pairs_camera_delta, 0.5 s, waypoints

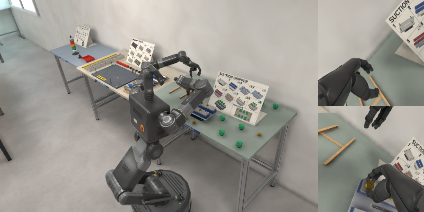R 268 -74 2073, 10 83 55, 81 -39 44, 21, tips 12 28 124, 27 62 126, 5 67 126, -10 43 56, -22 42 51. L 309 -264 2168, 11 83 55, -90 31 -29, 53, tips 15 -13 124, 23 -81 125, 7 -81 125, -10 -40 66, -21 -39 59. Base. Camera 2066, -11 -83 -55

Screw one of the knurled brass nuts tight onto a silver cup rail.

R: position x=-2 y=-15 z=-10 rotation rx=+0.0 ry=+0.3 rz=+0.1 grip=+26 thumb thumb_x=+3 thumb_y=-12 thumb_z=+0 index index_x=-2 index_y=+17 index_z=-1 middle middle_x=+1 middle_y=+13 middle_z=-1 ring ring_x=+0 ring_y=-2 ring_z=+6 little little_x=+0 little_y=-2 little_z=+4 | L: position x=+1 y=+7 z=+4 rotation rx=+1.4 ry=+10.4 rz=+6.9 grip=-1 thumb thumb_x=+0 thumb_y=-1 thumb_z=+0 index index_x=+1 index_y=+1 index_z=+0 middle middle_x=+0 middle_y=+0 middle_z=+0 ring ring_x=+0 ring_y=-1 ring_z=-1 little little_x=+0 little_y=+0 little_z=+0 | base forward=+0 left=+0 turn_left=+0.0
